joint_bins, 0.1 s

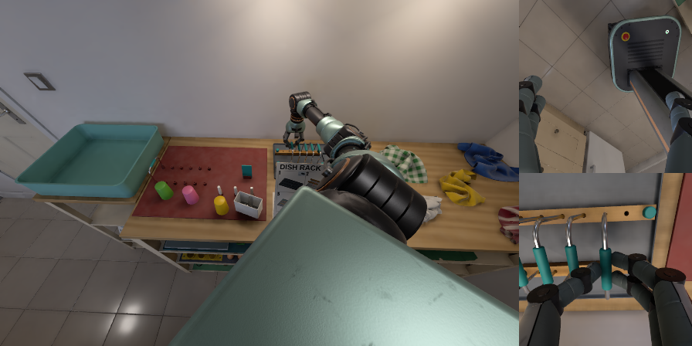R joints 18 59 54 54 -88 -69, 407 -695 985, -1 0 -100, 78 62 -1, 7, tips 0 -12 146, 12 13 146, -12 12 147. L joints -50 14 133 12 -85 90, 145 258 868, -5 -4 -100, -15 -99 4, 126, tips 0 75 145, 12 -74 147, -12 -74 147. Torso joints 846. Base. Head -50 51. Camera 100 -61 1602, 40 -48 -78, -77 -64 0

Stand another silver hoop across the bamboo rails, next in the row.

129 127 125 127 129 126 0 128 128 128 128 128 128 128 128 128 128 128 128 128 128 128 255 128 128 128 128 128 128 128 128 128 128 128 128 128 128 128
